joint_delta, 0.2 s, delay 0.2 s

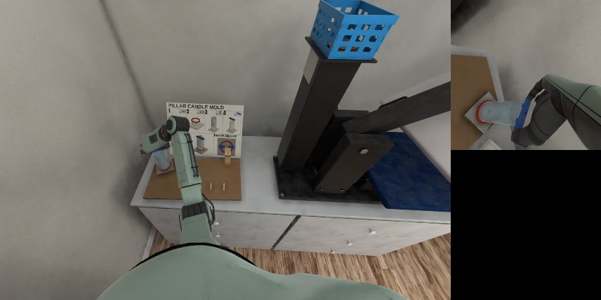R joints 10 33 87 40 -90 -96, 764 8 169, 56 -5 -83, 10 100 0, 49, tips 20 9 149, 20 100 147, 8 54 76, -14 51 68. Torso joints 597. Base. Camera 100 -35 814, 59 -29 -75, -44 -90 0

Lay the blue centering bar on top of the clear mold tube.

R495494508484507498485t501515499i501487499m500500500r500500500 B500500500
